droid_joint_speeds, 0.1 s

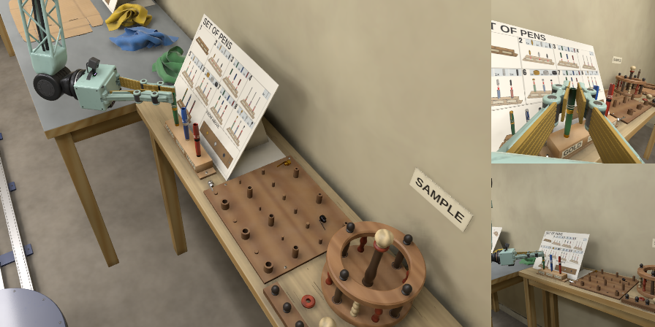R joints -33 62 128 -106 93 10, 753 88 138, 77 -64 1, -64 -77 0, 14. Torso joints 144. Camera 453 -895 869, 35 61 -71, 87 -49 0

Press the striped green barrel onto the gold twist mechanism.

[0.00, 0.00, 0.00, 0.00, 0.00, 0.01, 0.83, 0.000]
